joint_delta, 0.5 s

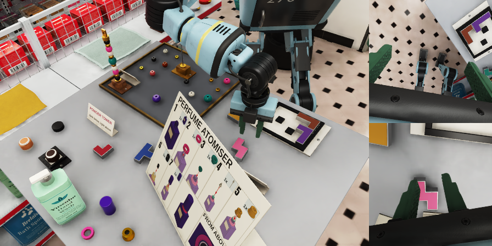R joints 125 34 -104 90 91 -76 75, 566 -182 46, 0 0 -100, 32 95 0, 34. L joints 140 33 -83 99 -74 103 -111, 501 143 282, 1 0 -100, 1 -100 0, 110. Torso joints 302. Base. Camera 1149 -288 710, -68 -9 -73, -5 100 -7

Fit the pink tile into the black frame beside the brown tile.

R495525492488497509587500 L502499501499501502500500 T499 B500500500
